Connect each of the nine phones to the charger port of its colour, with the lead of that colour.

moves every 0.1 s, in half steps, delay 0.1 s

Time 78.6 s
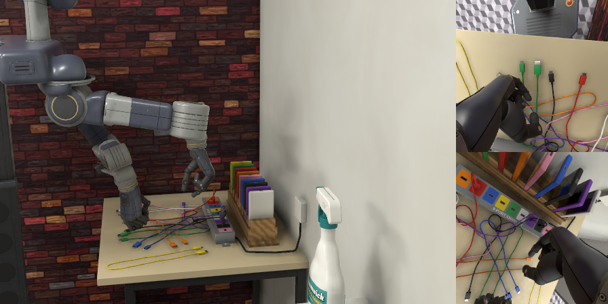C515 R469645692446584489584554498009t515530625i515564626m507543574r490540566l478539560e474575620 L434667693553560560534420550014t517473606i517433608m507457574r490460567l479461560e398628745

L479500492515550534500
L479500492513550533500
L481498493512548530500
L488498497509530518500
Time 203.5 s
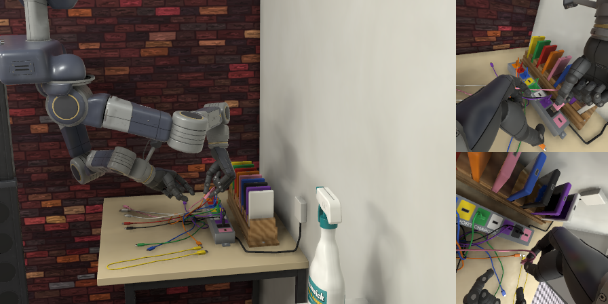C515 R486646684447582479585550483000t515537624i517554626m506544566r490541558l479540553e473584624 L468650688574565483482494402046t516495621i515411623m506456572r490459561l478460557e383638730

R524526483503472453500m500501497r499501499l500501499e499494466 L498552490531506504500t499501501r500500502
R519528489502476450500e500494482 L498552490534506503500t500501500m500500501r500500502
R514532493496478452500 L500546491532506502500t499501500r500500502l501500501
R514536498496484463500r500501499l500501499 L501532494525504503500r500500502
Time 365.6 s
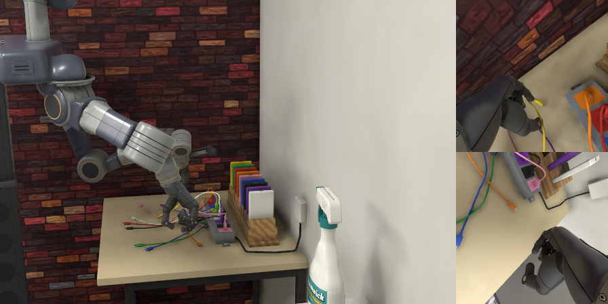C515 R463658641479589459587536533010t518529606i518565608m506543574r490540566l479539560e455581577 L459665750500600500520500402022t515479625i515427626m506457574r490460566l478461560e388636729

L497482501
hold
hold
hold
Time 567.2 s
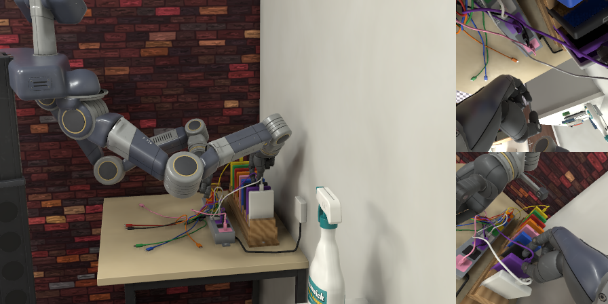C515 R521636688500599517478483596002t519533624i529557626m506544570r491540562l479539556e470608612 L485633672522495403512401508010t517471606i517435608m506457574r490459566l478461559e404635714

Rt497500500i490503500m500500503r500500502l500500502
Ri492501500m500500503r500500502l500500502
hold
Rt499500500i497500500
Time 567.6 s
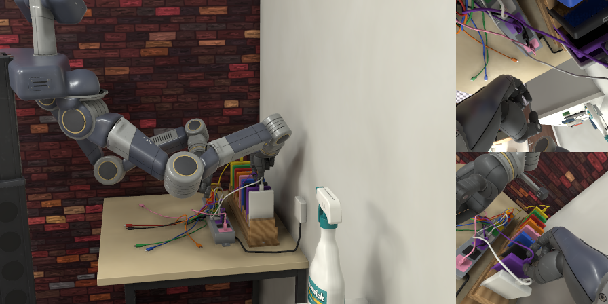C515 R521636688500599517478483596006t516532624i519562626m506544573r491540565l479539558e470608612 L485633672522495403512401508010t517471606i517435608m506457574r490459566l478461559e404635714

R497498501498500499500
R498496504496502500500r499500501
R498496504494504499500
R499498502
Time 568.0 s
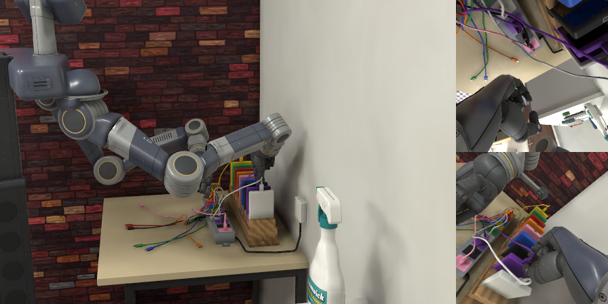C515 R521636688500599516478485596006t515532624i516562626m506544574r490540566l479539559e471608613 L485633672522495403512401508010t517471606i517435608m506457574r490459566l478461559e404635714

hold
hold
hold
R495500502497500496500t500505500i500494500
R494500504494500495500
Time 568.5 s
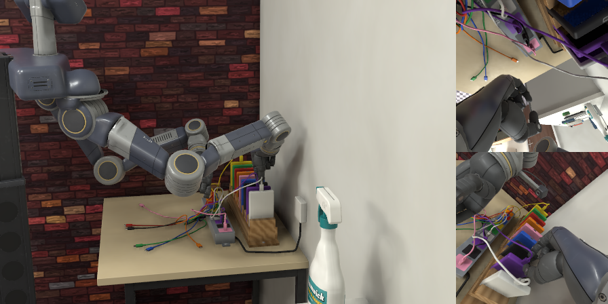C515 R522636689501599514479486597006t515532624i516562626m506544574r490540566l478539559e471607613 L485633672522495403512401508010t517471606i517435608m506457574r490459566l478461559e404635714

R494498504i501493500
Rt500504500i501493499
R497498501498500499500t500504500
Rt500503499
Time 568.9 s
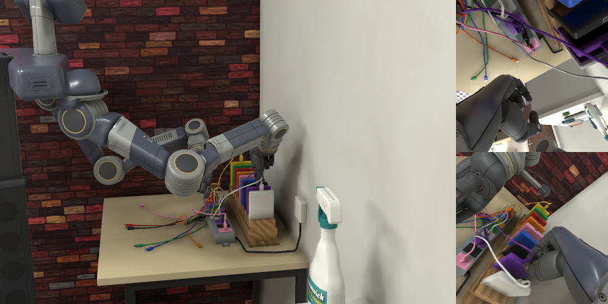C515 R521636689503599511479490597000t515536625i516555626m506544574r490540566l478539559e471607613 L485633672522495403512401508010t517471606i517435608m506457574r490459566l478461559e404635714

Rt500507497i501492497m500500498r500500498l501500499
Rt501509496i502491496m500500497r500500497l501500497
Rt501510497i502490497m500500497
Rm500500497r500500497
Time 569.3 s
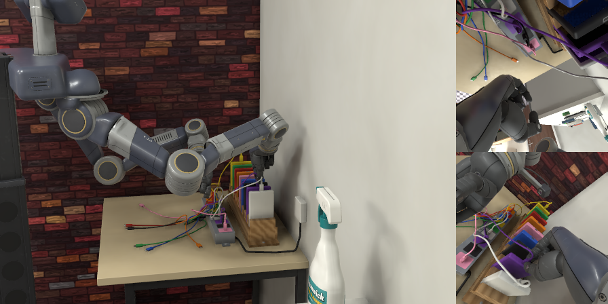C515 R521636689503599510479490597000t515536624i516554626m506544573r490540565l479539558e471607613 L485633672522495403512401508010t517471606i517435608m506457574r490459566l478461559e404635714

Rm500500497r500500497l501500498
Rm500500497l501500498
Rt501511496i501489495m500500497r500500497l500500498
R497500501500498500500t502517494i503483493m500500497l500500498
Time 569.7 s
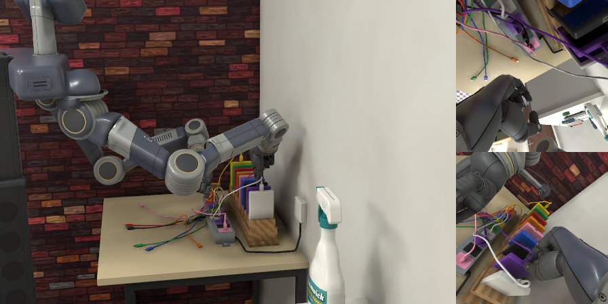C515 R521636689503599511479490597000t515537624i517554626m506544569r490540561l479540555e471607613 L485633672522495403512401508010t517471606i517435608m506457574r490459566l478461559e404635714

R497502501500496500500t502518493m500500497r500501497l500500498
R497502501500494500500i501482493m500500497l500501498
R497504501500494500500i495482492m500500497r500501498
R497506501
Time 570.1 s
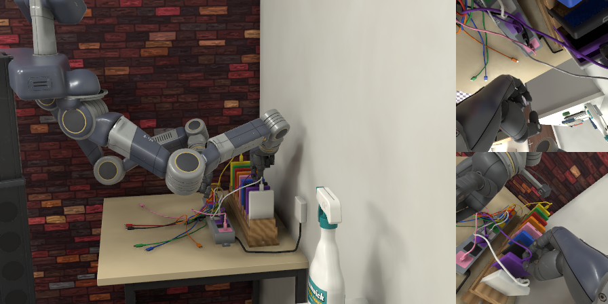C515 R522636689503599511477490597000t518537624i527552626m506544565r490540558l479540553e471607613 L485633672522495403512401508010t517471606i517435608m506457574r490459566l478461559e404635714

R498506499498496499500i495482491m500501498r500501499l500501499
Rt503517494i500482492
hold
R499504502500500500500t505517494i503483493r500501499l500501499
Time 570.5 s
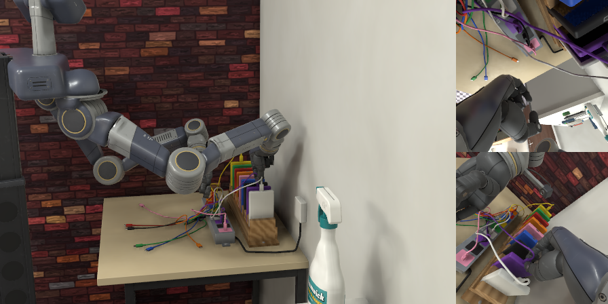C515 R522636689503599511474490596000t514538624i516553626m506545563r490541557l478541551e472606614 L485633672522495403512401508010t517471606i517435608m506457574r490459566l478461559e404635714

hold
Rt505521492i504480491r500502499
Rt506527488i505474487
R500506500t506528487i505473486
hold
R499508502i505472486
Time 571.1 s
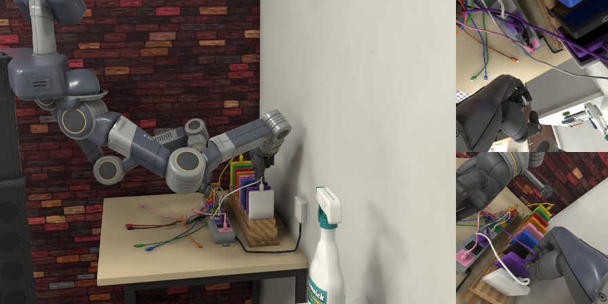C515 R522636689503599511474490596000t515538624i517553626m506545562r490543556l478542551e472606614 L485633672522495403512401508010t517471606i517435608m506457574r490459566l478461559e404635714

R497510501500500500500t506527488
R498510499502500501500
R500512500t503527488i505471485
R500514500502500501500
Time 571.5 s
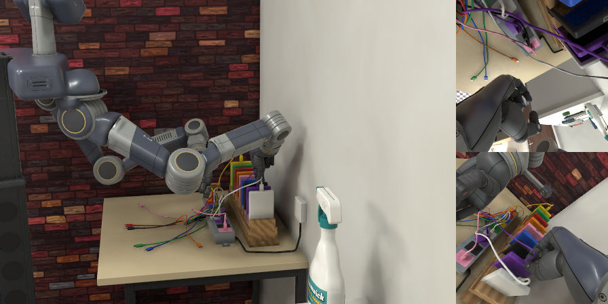C515 R522636689502599512474489596000t515539624i517554626m506545562r490543556l478542551e472607614 L485633672522495403512401508010t517471606i517435608m506457574r490459566l478461559e404635714

hold
hold
hold
R498514499t504528487i506469483
R498514499498498499500i506468483
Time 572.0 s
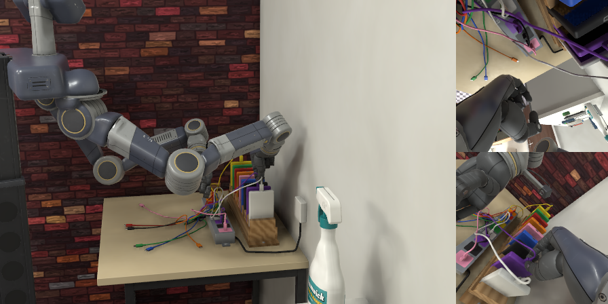C515 R522636689502599513474488596000t514539624i517554626m506545562r490543556l478542551e471607614 L485633672522495403512401508010t517471606i517435608m506457574r490459566l478461559e404635714

R496514498500496500500
R496516498
R499516497t505529486
R499516497500500500500
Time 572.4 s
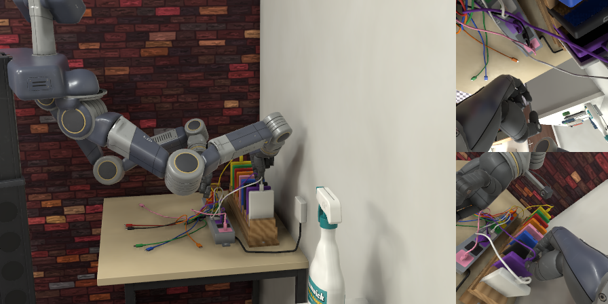C515 R522637688502599514473487595000t514539623i516554626m506545562r490543556l478542551e471607614 L485633672522495403512401508010t517471606i517435608m506457574r490459566l478461559e404635714

hold
R498518499
hold
hold
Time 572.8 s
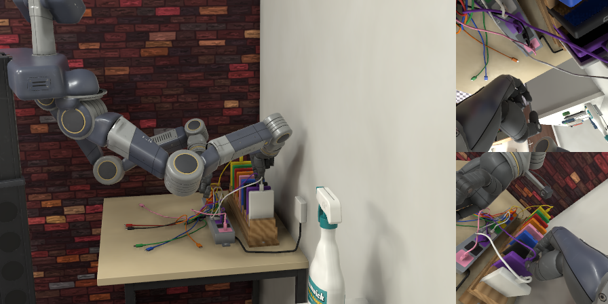C515 R522637688502599515473486595000t514539623i516554626m506545562r490543556l478542551e471608614 L485633672522495403512401508010t517471606i517435608m506457574r490459566l478461559e404635714

R500510500t505528487
R500506500t503519492i504477489m500500502r499499502l501499502
R497502501t502503498i501495496m500499507r500499504l501497504
R497498501t501491501i499508499m500500507r500496507l500498505
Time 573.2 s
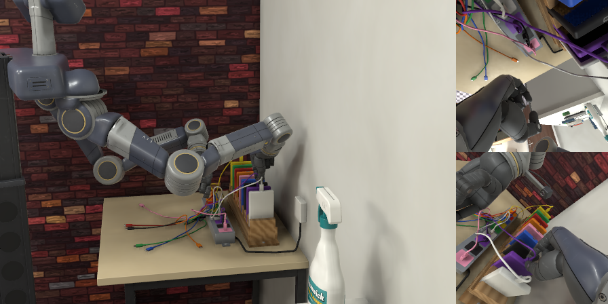C515 R522637688502599515473486595000t514539623i517554626m506545563r490543556l478542551e471608614 L485633672522495403512401508010t517471606i517435608m506457574r490459566l478461559e404635714

R497496501t501490501i498510499m500499505r500498507l501498507 L497498501
R497492501t500489501i498511500m500500502
Rt500495501i499506501m500500502r500501503
Rt500499500i500501500m500500502r500500502
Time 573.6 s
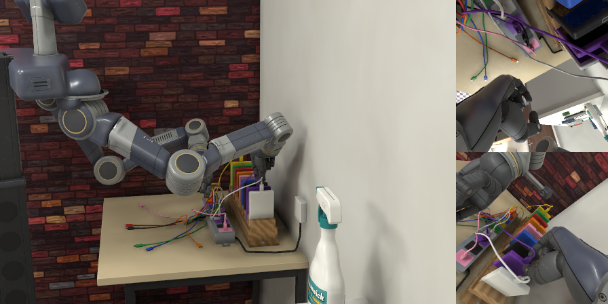C515 R522636688502599514473487595008t515530624i515563625m506544570r490540564l479539558e471607614 L485633672522495403512401508010t517471606i517435608m506457574r490459566l478461559e404635714

Ri500499500m500500502
Rm500500502
Rm500500502 Lt500501500i500499500
Rm500500502
R496500500
R496498500
R497494501
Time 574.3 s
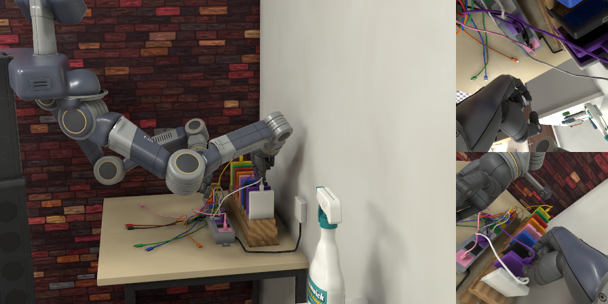C515 R522636688502599514473487595010t515529624i515565625m506544574r490540566l479539559e471607614 L485633672522495403512401508011t517471606i518434608m506456574r490459566l478461559e404635714

R497480501e507484499
R497464501
R497444501
R495436502
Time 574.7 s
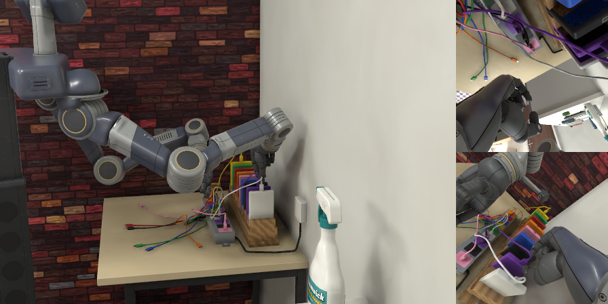C515 R522632688502599514473487595010t515529624i515565625m506544574r490540566l479539559e472605613 L485633672522495403512401508011t517471606i518434608m506456574r490459566l478461559e404635714

R497456501 L497492501503504495500
R497484501 L496486500506508487500
L496484500512520470500
L496484500517530455500
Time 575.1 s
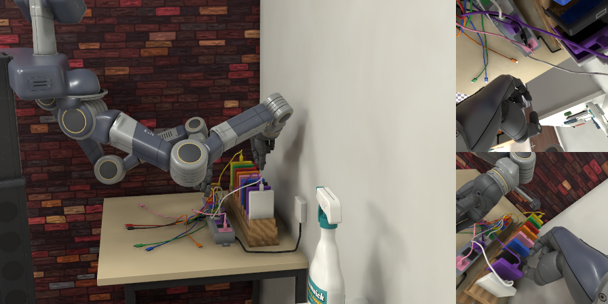C515 R522623688502599514473487595010t515529624i515565625m506544574r490540566l479539559e474601613 L485632672519496402508401506011t517471606i518434608m506456574r490459566l478461559e404635714

L495488502520534450500
L490490502517534451500
L489492504517534451500
L488492501515534450500
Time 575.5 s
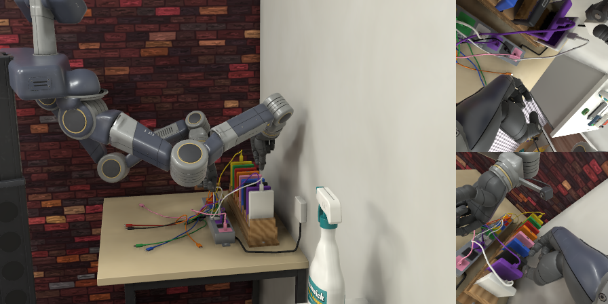C515 R522623688502599514473487595010t515529624i515565625m506544574r490540566l479539559e474601613 L483630672495507400473404495011t517471606i518434608m506456574r490459566l478461559e407634716

L487494500513536451500
L486496502512536452500
L485498504513536451500
L482498505511536450500
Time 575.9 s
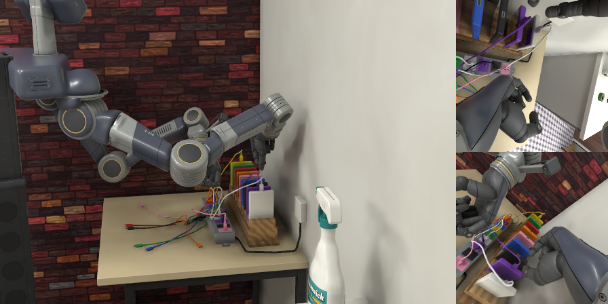C515 R522623688502599514473487595010t515529624i515565625m506544574r490540566l479539559e474601613 L480630673474523406439421497011t517471606i518434608m506456574r490459566l478461559e407634719

L480498504510538452500
L481500502507538452500
L480500504505540453500
L480500506505542453500
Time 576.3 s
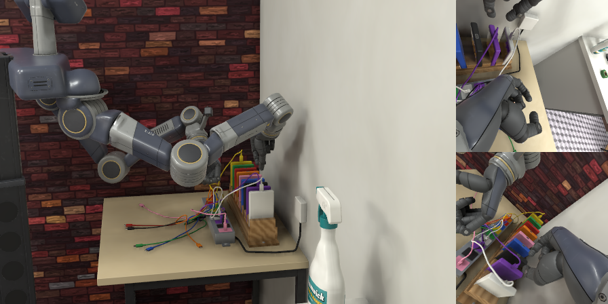C515 R522623688502599514473487595010t515529624i515565625m506544574r490540566l479539559e474601613 L476630674461542418416448513011t517471606i518434608m506456574r490459566l478461559e406635722

L480502506505542453500
L478502505504544455500
L478502505502546459500
L478504505502546459500
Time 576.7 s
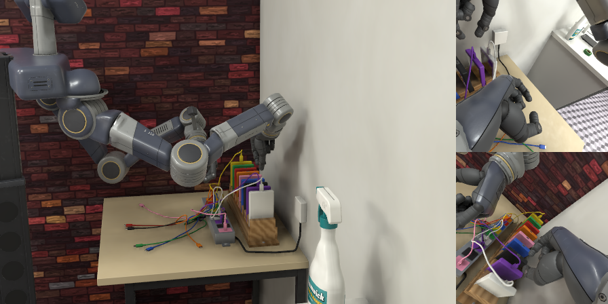C515 R522623688502599514473487595010t515529624i515565625m506544574r490540566l479539559e474601613 L472632675455559433411477540011t517471606i518434608m506456574r490459566l478461559e405636724

L477506507499548460500
L475506506498550462500
L475504506499552464500
L475506506501552465500
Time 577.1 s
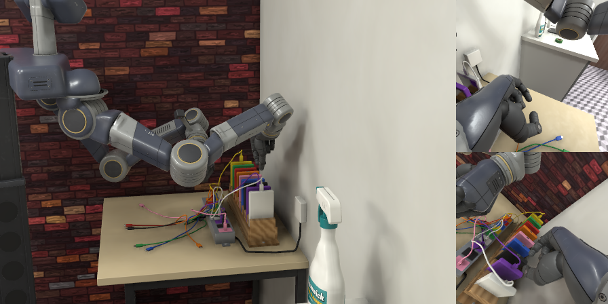C515 R522623688502599514473487595010t515529624i515565625m506544574r490540566l479539559e474601613 L467634677453573450428501570011t517471606i518434608m506456574r490459566l478461559e407635726

L474508508500554467500
L474506508499556471500
L474508508500556473500
L472508507501556474500e524480514
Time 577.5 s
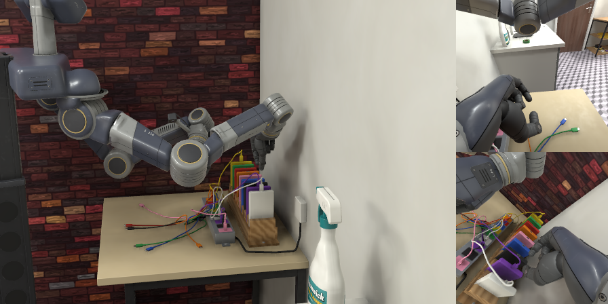C515 R522623688502599514473487595010t515529624i515565625m506544574r490540566l479539559e474601613 L463636679456584469464515592011t517471606i518434608m506456574r490459566l478461559e410632727

L472508507500558476500e527474531
L473510509501560479500e530468539
L472512509503560479500e530464534
L472512509504558482500e528462529
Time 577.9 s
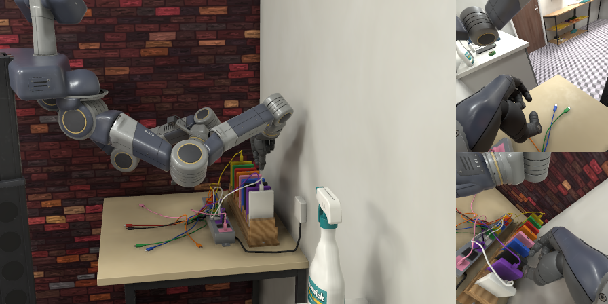C515 R522623688502599514473487595010t515529624i515565625m506544574r490540566l479539559e474601613 L458638681463592488510517598011t517471606i518434608m506456574r490459566l478461559e416627733

L471512510505560485500e530458525
L469512509507560486500e532452526
L469512509508560488500e533446524
L468514511508560488500e533442520
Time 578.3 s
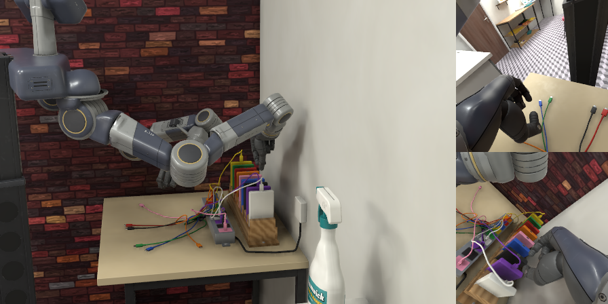C515 R522623688502599514473487595010t515529624i515565625m506544574r490540566l479539559e474601613 L452641683473596507554509584011t517471606i518434608m506456574r490459566l478461559e422618739

L468516511510560489500e531442510
L466516510511562490500e528444502
L466516510511562492500e525448494
L468516511510556494500e520456492
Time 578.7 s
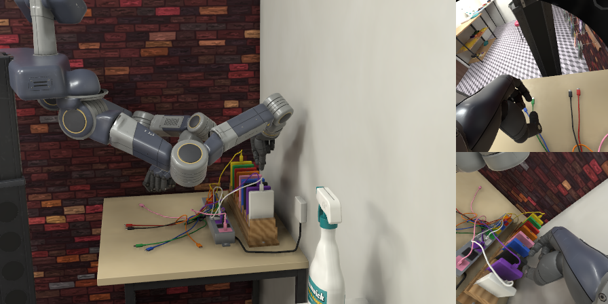C515 R522623688502599514473487595010t515529624i515565625m506544574r490540566l479539559e474601613 L446645686489597523586498551011t517471606i518434608m506456574r490459566l478461559e428606742

L479508508506534496500e511476492
L491502505503512499500e504492495
hold
hold
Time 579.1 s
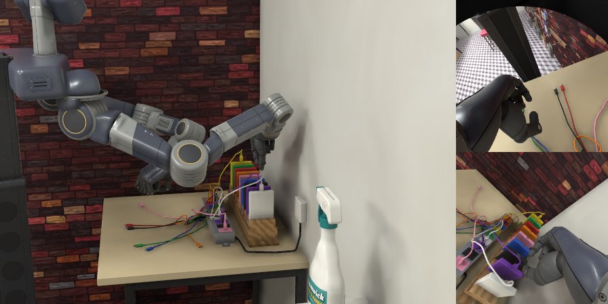C515 R522623688502599514473487595010t515529624i515565625m506544574r490540566l479539559e474601613 L443647688499596529596493526011t517471606i518434608m506456574r490459566l478461559e431600741

R488490506497506507500 L484508506505524498500e506484492
R476482508491514514500 L468516511509552495500e513466486
R457488515483526523500 L463518513509562495500e518448482
R443498522476536531500 L464518516511562496500e517440479
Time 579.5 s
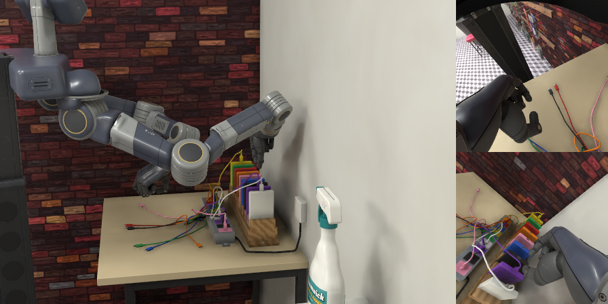C515 R521622689499599513476487596010t515529624i515565625m506544574r490540566l479539559e474600614 L441648689504595532599492513011t517471606i518434608m506456574r490459566l478461559e432596739

R434508526475538534500 L465520517510562498500e515436474
R432516525475540534500e501500503 L465522519508562502500e512438466
R432520525475540534500e501502503 L465522519507560503500e509438462
R431522524474540536500 L466522519506560505500e505452467
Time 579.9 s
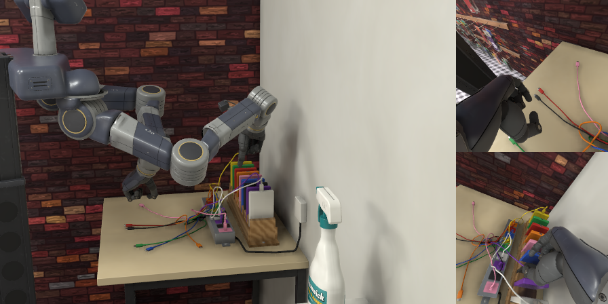C515 R506623693475597497507505600010t515529624i515565625m506544574r490540566l479539559e474600613 L433653693523592532591491460011t517471606i518434608m506456574r490459566l478461559e436583733

R428524525474540536500 L465524521505560509500e501482474
R428524525475540534500 L465524521503560512500e500498482
R429526524475540534500 L465526521501558516500e500506491
R432526523475540534500 L467526522502558519500e500508496
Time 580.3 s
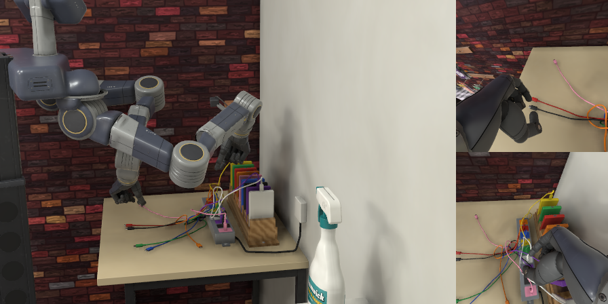C515 R490628698448585491531529591010t515529624i515565625m506544574r490540566l479539559e474602615 L427659697530593523564498424011t517471606i518434608m506456574r490459566l478461559e436577727

R432528523474540536500 L468530520500556522500e500510500
R432526521474540536500 L471530519500554529500e499510502
R436528518474540536500 L473534520501552536500e500510509
R441526516476538533500 L476536517500548538500
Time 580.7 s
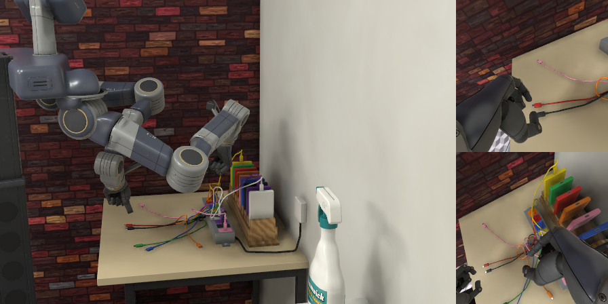C515 R477633702428569494543552574010t515529624i515565625m506544574r490540566l479539559e472607617 L421665700523596513531505405011t517471606i518434608m506456574r490459566l478461559e436579727

R456518512480532528500 L483534512501534531500
R472512509483524521500 L489528508501518521500
R485506504490512511500 L494516504500508509500
hold
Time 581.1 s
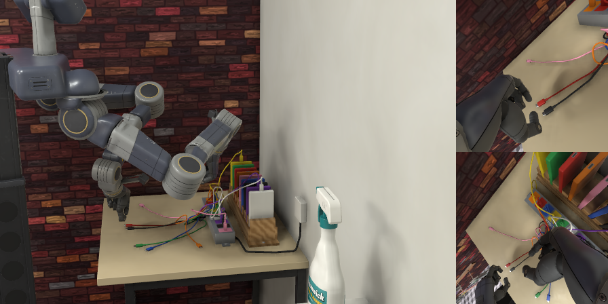C515 R465638706413549505545574550010t515529624i515565625m506544574r490540566l479539559e470611618 L416673704501600509499509400011t517471606i518434608m506456574r490459566l478461559e436582728

hold
hold
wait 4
L495518496500490500500
L490536489501482498500
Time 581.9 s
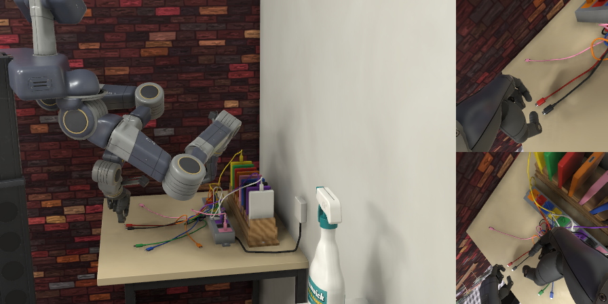C515 R464638706412548506544575548010t515529624i515565625m506544574r490540566l479539559e470612618 L416673704500600509497509400011t517471606i518434608m506456574r490459566l478461559e436583728

L485534490501486498500
L484522497500494500500
L490516502
L496512503
